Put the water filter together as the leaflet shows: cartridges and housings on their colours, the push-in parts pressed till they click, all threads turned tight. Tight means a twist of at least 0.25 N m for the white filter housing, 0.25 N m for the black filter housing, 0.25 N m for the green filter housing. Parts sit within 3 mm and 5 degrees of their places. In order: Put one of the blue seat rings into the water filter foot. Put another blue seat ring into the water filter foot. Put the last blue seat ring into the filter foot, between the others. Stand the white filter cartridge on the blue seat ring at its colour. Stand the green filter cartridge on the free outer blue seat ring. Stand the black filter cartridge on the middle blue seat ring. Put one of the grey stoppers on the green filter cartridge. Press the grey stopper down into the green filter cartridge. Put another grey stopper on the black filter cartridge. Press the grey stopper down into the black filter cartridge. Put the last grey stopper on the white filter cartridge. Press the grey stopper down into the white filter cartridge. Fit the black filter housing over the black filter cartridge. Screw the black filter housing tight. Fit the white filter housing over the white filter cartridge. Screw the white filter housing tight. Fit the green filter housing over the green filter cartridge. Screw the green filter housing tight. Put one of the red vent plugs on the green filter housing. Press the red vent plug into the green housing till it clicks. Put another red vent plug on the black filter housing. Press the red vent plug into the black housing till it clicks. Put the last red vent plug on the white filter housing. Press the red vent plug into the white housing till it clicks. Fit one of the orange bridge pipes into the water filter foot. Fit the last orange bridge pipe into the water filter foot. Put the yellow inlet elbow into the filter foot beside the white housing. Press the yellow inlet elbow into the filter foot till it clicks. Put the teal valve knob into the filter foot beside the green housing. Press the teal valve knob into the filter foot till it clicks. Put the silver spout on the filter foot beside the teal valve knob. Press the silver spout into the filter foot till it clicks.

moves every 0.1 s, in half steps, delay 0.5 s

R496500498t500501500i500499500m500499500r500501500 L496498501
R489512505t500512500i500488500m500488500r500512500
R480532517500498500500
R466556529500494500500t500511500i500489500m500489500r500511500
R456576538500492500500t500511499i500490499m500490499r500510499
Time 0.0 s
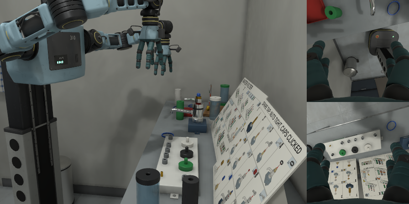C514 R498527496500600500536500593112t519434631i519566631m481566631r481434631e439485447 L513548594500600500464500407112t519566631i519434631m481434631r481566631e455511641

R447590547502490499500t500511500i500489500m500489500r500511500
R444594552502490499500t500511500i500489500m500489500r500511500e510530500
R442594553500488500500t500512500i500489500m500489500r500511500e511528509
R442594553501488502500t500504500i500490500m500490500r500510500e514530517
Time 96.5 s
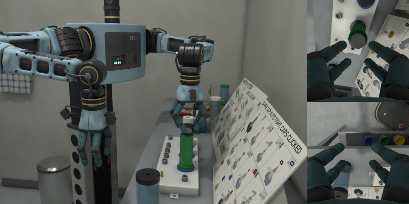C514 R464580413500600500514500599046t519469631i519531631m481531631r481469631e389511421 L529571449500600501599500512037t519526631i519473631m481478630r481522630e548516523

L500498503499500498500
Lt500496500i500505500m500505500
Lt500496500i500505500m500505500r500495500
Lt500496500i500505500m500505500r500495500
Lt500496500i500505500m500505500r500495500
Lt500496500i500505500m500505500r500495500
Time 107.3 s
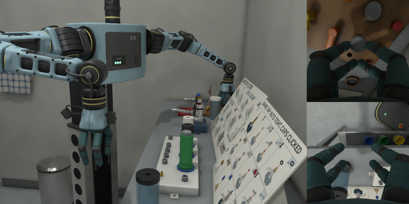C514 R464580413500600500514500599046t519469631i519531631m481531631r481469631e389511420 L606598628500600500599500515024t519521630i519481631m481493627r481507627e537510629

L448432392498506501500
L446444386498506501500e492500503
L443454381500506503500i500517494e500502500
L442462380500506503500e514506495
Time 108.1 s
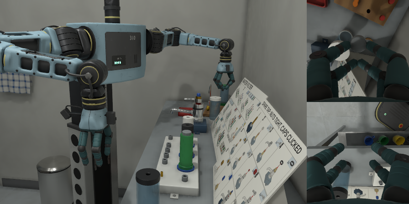C514 R464580413500600500514500599046t519469631i519531631m481531631r481469631e389511420 L593569599501600500600499509024t519521630i519480631m481493627r481507627e525505635

L439486376497506502500e565512464
L439488376498506501500
L438492375498506501500
L438494375498506501500
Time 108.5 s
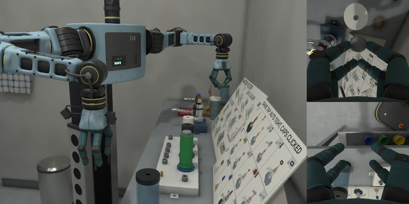C514 R464580413500600500514500599046t519469631i519531631m481531631r481469631e389512420 L583563578501600501600499505024t519521630i519481631m481493627r481507627e529506633

L437496376498508501500
L437498376498508501500
L437498376498506501500
L436500374498506501500
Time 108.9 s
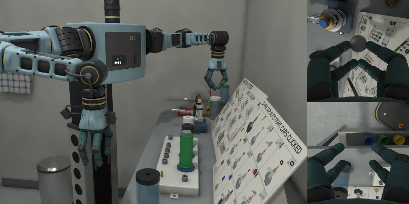C514 R464580413500600500514500599046t519469631i519531631m481531631r481469631e389511420 L572560556500600500600500501024t519521630i519481631m481493627r481507627e540508627

L437504376498506501500e560510370
L437506376498506501500
L437506376497506500500
L437508376497506500500
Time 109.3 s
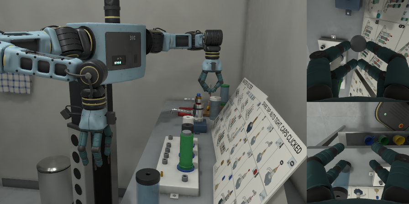C514 R464580413500600500514500599046t519469631i519531631m481531631r481469631e389511420 L560560531500600501600500497024t519521630i519481631m481493627r481507627e558511607

L437510376497508500500
L438514377
L436518379498506501500
L440524383497506502500
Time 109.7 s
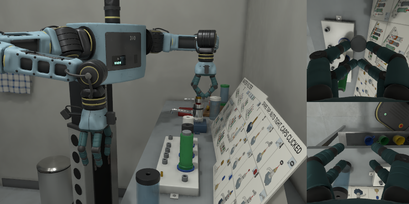C514 R464580413500600500514500599046t519469631i519531631m481531631r481469631e389511421 L549561509500600501600500493024t519521630i519481631m481493627r481507627e567513582

L449532404496506501500
L459536428
L475526461497502500500
hold
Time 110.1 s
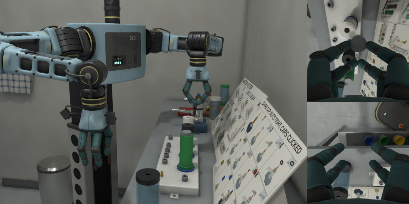C514 R464580413500600500514500599046t519469631i519531631m481531631r481469631e389511421 L538563486500600501599500489024t519521630i519481631m481493627r481507627e567515557

hold
Lt500491498i500518493
hold
hold
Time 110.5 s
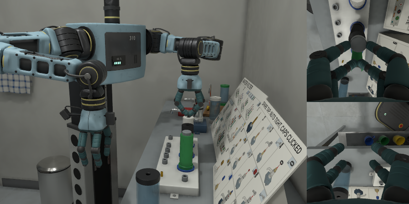C514 R464580412500600500514500599046t519469631i519531631m481531631r481469631e389512421 L531568472500600500599500487024t519521630i519481631m481493627r481507627e562517544

hold
hold
L501500504
hold
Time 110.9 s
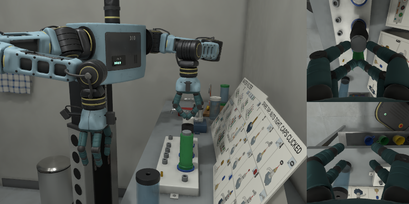C514 R464580413500600500514500599046t519469631i519531631m481531631r481469631e389511421 L530569471500600500599500486024t519522631i519481630m481493627r481507627e561518542

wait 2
L501510504
L502520506
L502526506
L501524504
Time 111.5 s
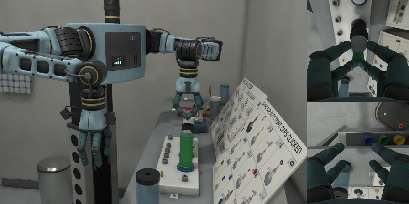C514 R464580413500600500514500599046t519469631i519531631m481531631r481469631e389512421 L530569471500600500599500486024t519522631i519481630m481493627r481507627e561518542

L500522503
L500520503
hold
hold
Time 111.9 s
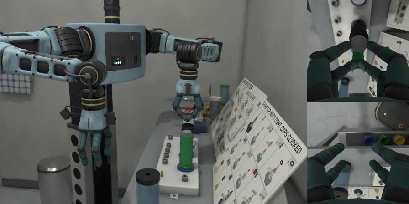C514 R464580413500600500514500599046t519469631i519531631m481531631r481469631e389512421 L531571472500600500599500486024t519522631i519481630m481493627r481507627e561518542

hold
Lt500492498i500512496
L500504503t500497500i500504499m500501500r500499500
Lt500501500i500499500m500499500r500501500
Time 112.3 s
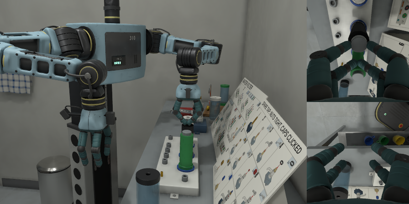C514 R464580413500600500514500599046t519469631i519531631m481531631r481469631e389511421 L531575472500600500599500486024t519522631i519482630m481493627r481507627e561520542

L500502503t500503500i500497500m500497500r500503500
L500484503t500505500i500496500m500495500r500505500
L500466503
L500466503t500501500m500492501r500508501
L501478504t500498500i500498501m500490503r500511503
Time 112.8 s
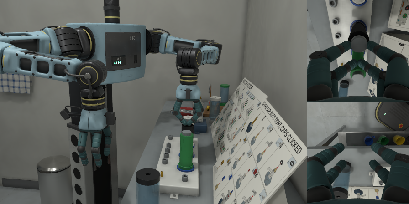C514 R464580413500600500514500599046t519469631i519531631m481531631r481469631e389511421 L531575472500600500599500486025t519523631i519481630m481493627r481507627e561520542

Lt500498500i500498501m500490503r500511503
Lm500492503r500509503
Li500499500m500494502
Li500499500r500504501
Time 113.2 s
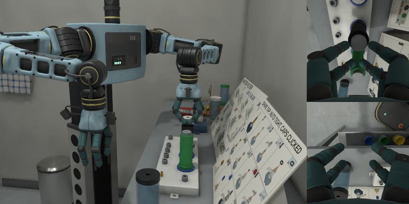C514 R464580413500600500514500599046t519469631i519531631m481531631r481469631e389512421 L531573472500600500599500486033t519527631i519478630m481489627r481511627e561520542

hold
Lt500495500i500505500m500504500r500496500
hold
L498500501t500495500i500505500m500505500
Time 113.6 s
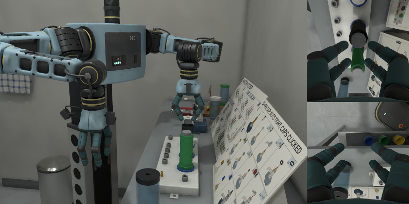C514 R464580413500600500514500599046t519469631i519531631m481531631r481469631e389512421 L531571472500600500599500486034t519525631i519476631m481479630r481522630e561518542

Lt500495500i500505500m500504500r500496500
Lt500495500i500505500m500504500r500496500
Lt500495500i500505500m500504500r500496500
Lt500495500i500505500m500504500r500496500
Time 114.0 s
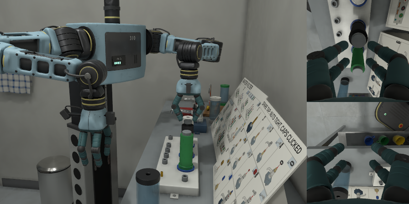C514 R464580413500600500514500599046t519469631i519531631m481531631r481469631e389512421 L531571472500600500599500486028t519522631i519478631m481478631r481522631e561518542

Lt500495500i500505500m500504500r500496500
Lt500495500i500505500m500504500r500496500
Lt500495500i500505500m500499500r500496500
Lt500495500i500505500r500496500
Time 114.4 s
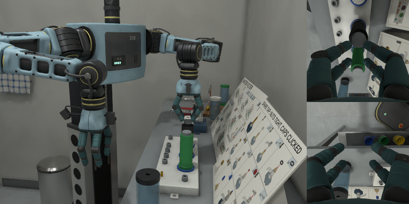C514 R464580413500600500514500599046t519469631i519531631m481531631r481469631e389512421 L531571472500600500599500486018t519517631i519483631m481482631r481518631e561518542

L498502504t500495500i500505500m500498500r500496500
L498506504t500496500i500505500r500496500
L501512504t500497500i500504500r500496500
L501518504r500496500
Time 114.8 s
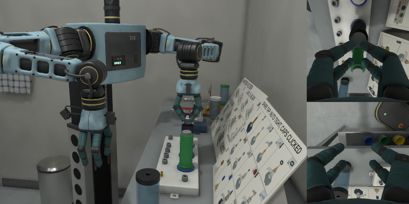C514 R464580413500600500514500599046t519469631i519531631m481531631r481469631e389512421 L531571472500600500599500486006t519511631i519488631m481486631r481514631e561518542

L500532503i500503499m500501500r500499500
L500544503t500494497i500509496m500507498r500495497
L500544503t500491496i500515493m500513496r500489495
L502538503t500488494i500518491m500516493r500486493
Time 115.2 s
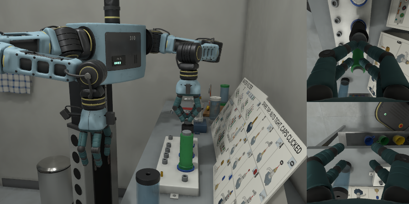C514 R464580413500600500514500599046t519469631i519531631m481531631r481469631e389512421 L531572472500600500599500486000t519506632i519493632m481484631r481509631e561519542

L502538503m500512495r500489495
L504534502r500491495
L505520504t500489496m500510495
L504498502
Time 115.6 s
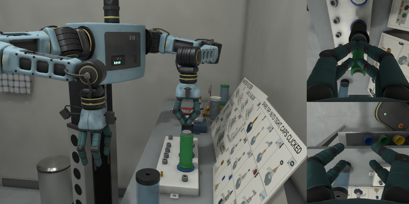C514 R463580413500600500514500599046t519469631i519531631m481531631r481469631e389511420 L530574472500600500599500487000t519505630i519494630m481490630r481504629e561520542

L504464502
L502434503
L499436506
L495462506
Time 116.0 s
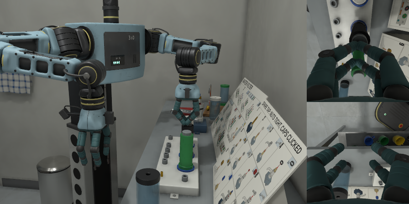C514 R463580413500600500514500599046t519469631i519531631m481531631r481469631e389511420 L530575472500600501599500487000t519504630i519494629m481491629r481502629e561520541

hold
hold
hold
hold
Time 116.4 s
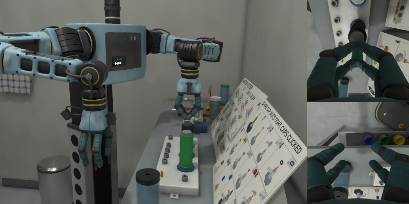C514 R464580412500600500514500599046t519469631i519531631m481531631r481469631e389512421 L531567472500600500599500487000t519504631i519494631m481491629r481502628e561517542

Lt500495498i500509497m500501500r500499500
L506490513t500498498i500505497m500499500r500502500
L520472528t500509500i500494499m500492501r500512502
L542462549t500521500i500482500m500484501r500521502
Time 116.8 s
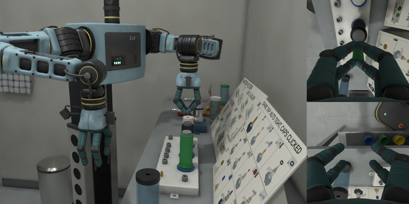C514 R464580413500600500514500599046t519469631i519531631m481531631r481469631e389511421 L531565472500600500599500486000t519504631i519494631m481491629r481502628e561516542

L562464571t500523500i500478500m500483501r500523502
L575472589t500516500e528482598
L581478597i500491500
L575482592
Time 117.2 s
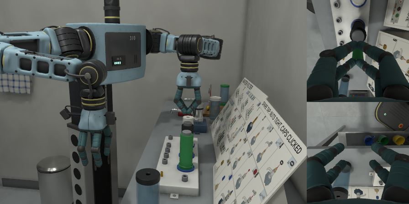C514 R464580413500600500514500599046t519469631i519531631m481531631r481469631e389512421 L531564472500600500599500487000t519506631i519493631m481489630r481504629e562516542

L563486575r500501500
L544490555t500499500
L524494530
hold
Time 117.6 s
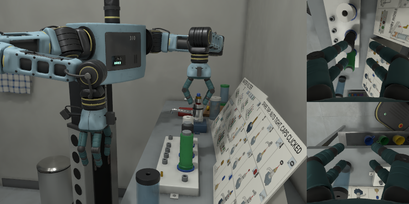C514 R464580413500600500514500599046t519469631i519531631m481531631r481469631e389511421 L545558487500600499599500486040t519529631i519472631m481473631r481527631e567512560

L500500503502500499500
L498500501
hold
B499503505
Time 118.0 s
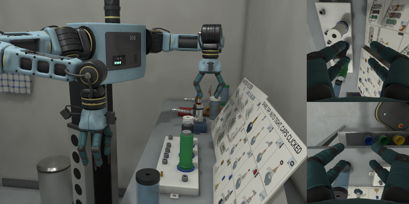C514 R464580413500600500514500599046t519469631i519531631m481531631r481469631e389511421 L554556497500600499599500486041t519528631i519472631m481472631r481528631e568512572

B495511518
B490522536
B486531551
B483536559
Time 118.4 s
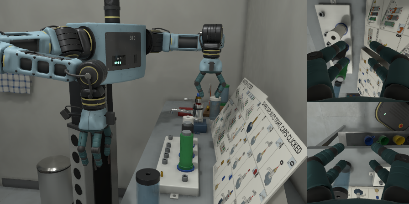C514 R464580413500600500514500599046t519469631i519531631m481531631r481469631e389511421 L554556497500600500599500486040t519528631i519472631m481472631r481528631e568512572

B482537560
B485532553
B489523539
B494512521
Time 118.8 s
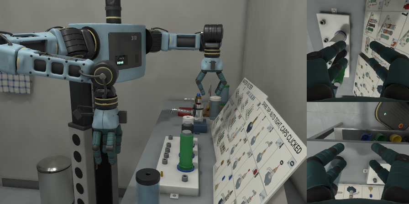C514 R478581423500600501504499600046t519469631i519531631m481531631r481469631e403511424 L559556516500600501600500496040t519528631i519472631m481472631r481528631e566512593

hold
hold
hold
hold
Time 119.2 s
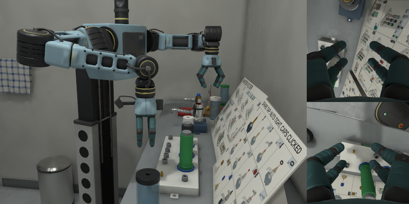C514 R497580445499600500490500599046t519469631i519531631m481531631r481469631e420511432 L564556549500600499599500511040t519528631i519472631m481472631r481528631e560512620

hold
hold
hold
hold
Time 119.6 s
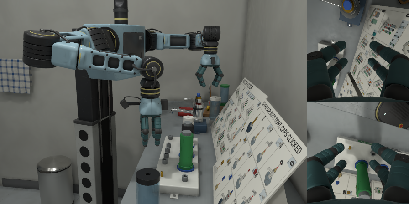C514 R499581445500600501488499599046t519469631i519531631m481531631r481469631e425511434 L564556550500600500599500513040t519528631i519472631m481472631r481528631e558512626

hold
hold
hold
L500500507
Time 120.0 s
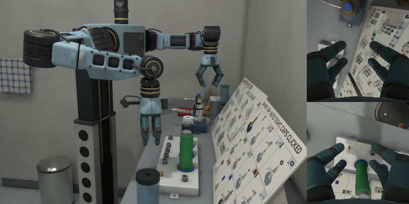C514 R499580446500600500488500599046t519469631i519531631m481531631r481469631e425511434 L564556551500600500599500513040t519528631i519472631m481472631r481528631e558512627

L510504525
L522510545
L535516573
L545520595
